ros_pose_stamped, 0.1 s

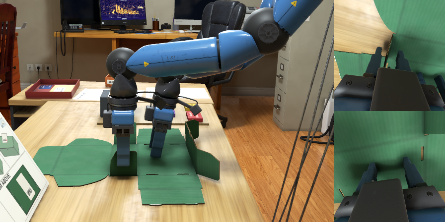R 505 -33 17, 17 0 -98, 3 -100 0, 60. L 586 121 50, 0 0 -100, 3 -100 0, 34. Base. Camera 542 1072 421, -6 -96 -26, -100 5 2
right_pose: {position: {x: 0.5051, y: -0.0329, z: 0.0169}, orientation: {x: -0.996, y: -0.013, z: -0.087, w: 0.001}}
right_gripper: {position: 0.0601}
left_pose: {position: {x: 0.5863, y: 0.1214, z: 0.0501}, orientation: {x: -1.000, y: -0.015, z: 0.000, w: 0.000}}
left_gripper: {position: 0.0341}
base: {forward: 0.0000, left: 0.0000, turn_left: 0.000}

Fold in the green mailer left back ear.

right_pose: {position: {x: 0.5057, y: -0.0333, z: 0.0067}, orientation: {x: -0.996, y: -0.013, z: -0.088, w: 0.001}}
right_gripper: {position: 0.0603}
left_pose: {position: {x: 0.5887, y: 0.1215, z: 0.0481}, orientation: {x: -1.000, y: -0.015, z: 0.001, w: 0.000}}
base: {forward: -0.0001, left: 0.0000, turn_left: 0.000}
